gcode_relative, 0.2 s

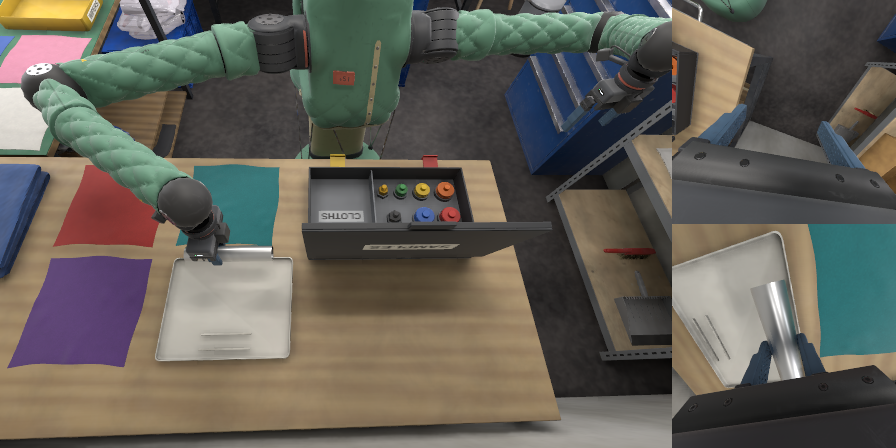R 655 -409 108, 9 -1 -100, -99 10 -9, 37. L 458 528 234, 0 0 -100, -9 100 0, 100. Base. Camera 938 -198 825, -41 9 -91, 13 99 4

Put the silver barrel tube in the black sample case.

T1 G91 G1 X-43.5 Y9.1 Z5.6 A-0.1 B-1.2 C0.0 S28.9
